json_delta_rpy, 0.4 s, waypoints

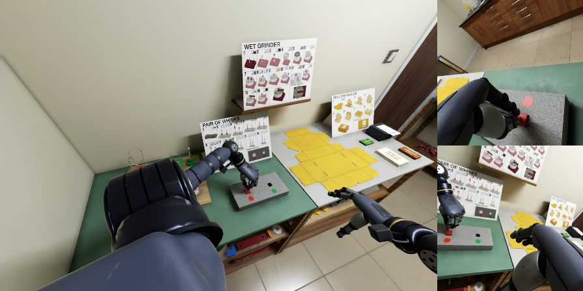R 521 110 280, -8 36 -93, 62 75 23, 96, tips 15 -12 123, 21 106 124, 4 106 125, -13 107 122, -28 104 102. L 440 415 84, 3 -4 -100, -53 85 -5, 0, tips 15 -38 124, 23 -51 126, 6 -48 124, -10 -41 60, -22 -40 55. Base. Head 61 42. Camera 89 73 770, 36 65 -67, 88 -48 0

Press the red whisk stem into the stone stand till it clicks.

{"right": {"position": {"x": 0.6, "y": 0.8, "z": -0.5}, "rotation": {"roll": 0.0, "pitch": 0.1, "yaw": 0.0}, "thumb": {"thumb_x": 0.0, "thumb_y": 0.1, "thumb_z": 0.0}}, "left": {"position": {"x": -1.2, "y": -0.6, "z": -13.5}, "rotation": {"roll": -0.1, "pitch": 0.4, "yaw": -0.1}, "thumb": {"thumb_x": 0.1, "thumb_y": -4.7, "thumb_z": -1.3}, "index": {"index_x": -0.6, "index_y": 1.9, "index_z": -0.7}, "middle": {"middle_x": 0.1, "middle_y": -0.3, "middle_z": -0.2}, "ring": {"ring_x": 0.0, "ring_y": 0.0, "ring_z": -1.0}, "little": {"little_x": 0.8, "little_y": -0.2, "little_z": -0.2}}, "base": {"forward": -0.2, "left": 0.0, "turn_left": 0.0}}
